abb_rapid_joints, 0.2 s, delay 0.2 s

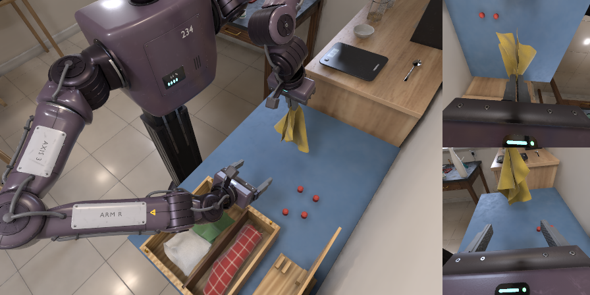R joints 76 56 -110 113 -14 25 51, 380 0 225, -9 90 -42, 100 10 0, 91. L joints 137 29 -125 130 -77 27 -88, 356 191 337, -2 29 -96, -99 -10 -1, 3. Torso joints 820. Base. Camera 651 -292 901, -48 34 -80, 69 72 -10
T_ROB_R: MoveAbsJ [75.8,56.0,-110.2,113.4,-14.1,25.2,51.1], vmax, fine, tool0;
T_ROB_R: g_MoveTo 90.7;
T_ROB_L: MoveAbsJ [136.9,29.4,-124.6,129.6,-76.9,26.9,-87.5], vmax, fine, tool0;
T_ROB_L: g_MoveTo 2.6;
Set_torso [820.1];
Set_base [0.0,0.0,0.0];

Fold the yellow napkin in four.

T_ROB_L: MoveAbsJ [139.3,9.9,-130.1,124.1,-75.7,34.2,-84.1], vmax, fine, tool0;
T_ROB_L: g_MoveTo 4.4;
